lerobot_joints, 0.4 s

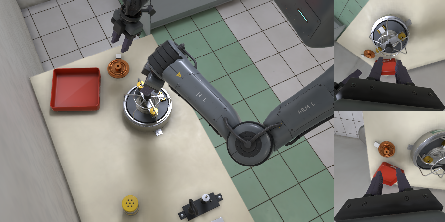R joints 48 60 -73 111 -58 -37 104, 452 -284 179, 34 3 -94, -34 94 -9, 38. L joints 59 10 -81 92 -73 -40 114, 434 -81 208, 24 -24 -94, 70 71 -1, 36. Torso joints 770. Base. Camera 642 432 1219, -20 -37 -91, -91 41 4
{"right_j1.pos": 47.5, "right_j2.pos": 60.3, "right_j3.pos": -72.9, "right_j4.pos": 111.1, "right_j5.pos": -57.7, "right_j6.pos": -37.1, "right_j7.pos": 103.6, "right_grip.pos": 41, "left_j1.pos": 58.8, "left_j2.pos": 10.3, "left_j3.pos": -80.8, "left_j4.pos": 92.3, "left_j5.pos": -72.8, "left_j6.pos": -40.3, "left_j7.pos": 113.7, "left_grip.pos": 39, "t1.pos": 770.3, "forward.pos": 0.0, "left.pos": 0.0, "turn_left.pos": 0.0}

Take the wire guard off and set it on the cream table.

{"right_j1.pos": 47.5, "right_j2.pos": 60.3, "right_j3.pos": -73.0, "right_j4.pos": 111.1, "right_j5.pos": -57.7, "right_j6.pos": -37.1, "right_j7.pos": 103.6, "right_grip.pos": 41, "left_j1.pos": 58.0, "left_j2.pos": 10.2, "left_j3.pos": -81.4, "left_j4.pos": 91.3, "left_j5.pos": -71.1, "left_j6.pos": -40.7, "left_j7.pos": 112.1, "left_grip.pos": 44, "t1.pos": 770.3, "forward.pos": 0.0, "left.pos": 0.1, "turn_left.pos": 0.0}
